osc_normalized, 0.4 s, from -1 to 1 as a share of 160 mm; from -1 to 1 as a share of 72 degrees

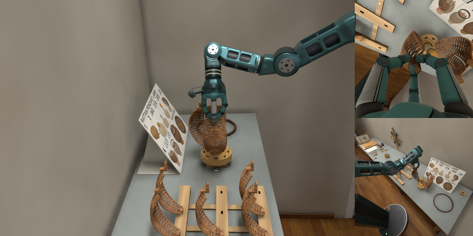R 528 307 275, 1 -3 -100, 59 -81 3, 15, tips 0 -18 152, 13 7 152, -12 7 152. Base. Camera -180 1244 855, 62 -65 -44, -74 -67 -7

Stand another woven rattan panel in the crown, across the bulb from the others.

[0.012, -0.029, -0.023, 0.000, 0.000, 0.000, 1.00, 0.000, 0.000, 0.000, 0.000, 0.000, 0.000, 0.000, 0.000, 0.000, 0.000, 0.000, 0.000]
